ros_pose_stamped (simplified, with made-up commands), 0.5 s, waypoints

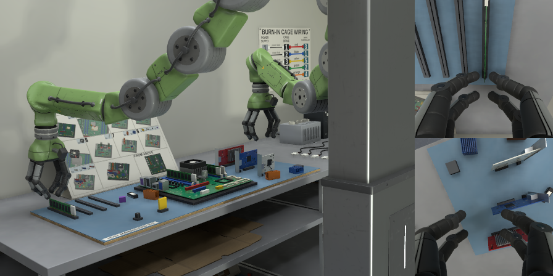R 492 -333 980, 0 0 -100, 26 97 0, 56, tips 19 -36 146, 18 36 147, -18 36 147, -18 -36 147. L 624 395 920, 10 0 -99, -1 100 0, 14, tips 19 15 147, 18 -15 147, -18 -15 146, -18 15 147. Base. Camera -613 968 1258, 72 -68 -16, -69 -72 -4
right_pose: {position: {x: 0.4916, y: -0.3334, z: 0.9801}, orientation: {x: -0.129, y: -0.992, z: -0.001, w: 0.000}}
right_gripper: {position: 0.0557}
right_thumb: {thumb_x: 0.0186, thumb_y: -0.0359, thumb_z: 0.1464}
right_index: {index_x: 0.0184, index_y: 0.0358, index_z: 0.1467}
right_middle: {middle_x: -0.0184, middle_y: 0.0357, middle_z: 0.1466}
right_ring: {ring_x: -0.0184, ring_y: -0.0359, ring_z: 0.1467}
left_pose: {position: {x: 0.6241, y: 0.3954, z: 0.9196}, orientation: {x: -0.006, y: 0.999, z: 0.000, w: 0.051}}
left_gripper: {position: 0.0140}
left_thumb: {thumb_x: 0.0186, thumb_y: 0.0150, thumb_z: 0.1467}
left_index: {index_x: 0.0184, index_y: -0.0150, index_z: 0.1467}
left_middle: {middle_x: -0.0184, middle_y: -0.0146, middle_z: 0.1463}
left_ring: {ring_x: -0.0184, ring_y: 0.0152, ring_z: 0.1466}
base: {forward: 0.0000, left: 0.0000, turn_left: 0.000}

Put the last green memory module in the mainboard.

right_pose: {position: {x: 0.4917, y: -0.3333, z: 0.9800}, orientation: {x: -0.129, y: -0.992, z: -0.002, w: 0.000}}
right_gripper: {position: 0.0560}
right_thumb: {thumb_x: 0.0186, thumb_y: -0.0355, thumb_z: 0.1465}
right_index: {index_x: 0.0184, index_y: 0.0361, index_z: 0.1467}
right_middle: {middle_x: -0.0184, middle_y: 0.0361, middle_z: 0.1467}
right_ring: {ring_x: -0.0184, ring_y: -0.0362, ring_z: 0.1467}
left_pose: {position: {x: 0.6250, y: 0.3963, z: 0.9025}, orientation: {x: -0.010, y: 0.999, z: 0.000, w: 0.050}}
left_thumb: {thumb_x: 0.0186, thumb_y: 0.0155, thumb_z: 0.1467}
left_index: {index_x: 0.0184, index_y: -0.0153, index_z: 0.1468}
left_middle: {middle_x: -0.0184, middle_y: -0.0153, middle_z: 0.1465}
left_ring: {ring_x: -0.0184, ring_y: 0.0151, ring_z: 0.1466}
base: {forward: 0.0001, left: 0.0000, turn_left: 0.000}
